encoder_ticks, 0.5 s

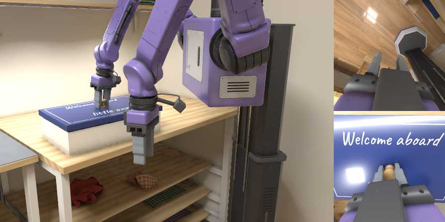R joints 151 11 2 126 -42 -27 95, 430 -288 128, 13 -14 -98, -74 -68 0, 31. L joints 161 27 2 144 -53 -35 32, 318 255 131, 0 0 -100, -46 -89 0, 45. Torso joints 773. Base. Camera 397 998 455, -17 -95 -27, -98 18 1
3760,2169,2067,3483,1567,1739,3130,31,3875,2356,2073,3686,1449,1647,2415,45,773,0,0,2048

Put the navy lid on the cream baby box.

3749,2161,2069,3478,1566,1748,3134,22,3876,2356,2072,3686,1448,1647,2415,45,773,0,0,2048
